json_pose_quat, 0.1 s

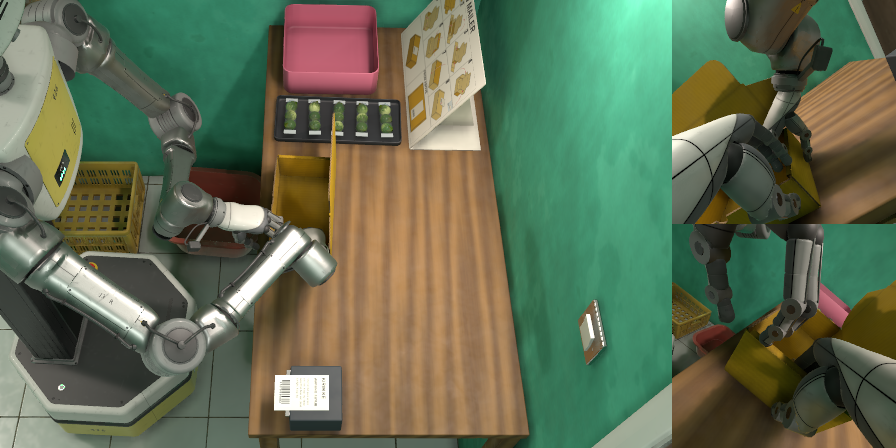R 620 -38 825, 1 5 -100, -10 99 5, 4, tips 17 41 133, 25 63 135, 7 61 134, -12 61 130. L 526 -35 887, 32 3 -95, -94 -9 -32, 36, tips 14 -24 134, 25 -77 135, 7 -77 136, -11 -77 131. Base. Camera 668 -899 2418, 1 52 -85, 100 4 4
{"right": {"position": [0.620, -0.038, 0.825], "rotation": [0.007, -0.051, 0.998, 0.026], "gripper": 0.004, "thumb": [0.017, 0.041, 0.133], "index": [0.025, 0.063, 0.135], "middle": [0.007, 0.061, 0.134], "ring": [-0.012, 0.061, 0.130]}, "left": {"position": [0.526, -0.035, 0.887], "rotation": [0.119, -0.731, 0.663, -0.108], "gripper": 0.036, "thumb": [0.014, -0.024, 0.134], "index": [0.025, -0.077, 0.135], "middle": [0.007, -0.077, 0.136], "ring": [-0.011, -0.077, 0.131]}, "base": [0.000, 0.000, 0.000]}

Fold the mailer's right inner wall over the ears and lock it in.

{"right": {"position": [0.619, -0.038, 0.824], "rotation": [0.006, -0.051, 0.998, 0.027], "gripper": 0.000, "thumb": [0.011, 0.053, 0.128], "index": [0.024, 0.055, 0.132], "middle": [0.006, 0.055, 0.131], "ring": [-0.011, 0.060, 0.129]}, "left": {"position": [0.526, -0.033, 0.873], "rotation": [0.117, -0.732, 0.663, -0.103], "index": [0.025, -0.077, 0.136], "ring": [-0.011, -0.077, 0.132]}}
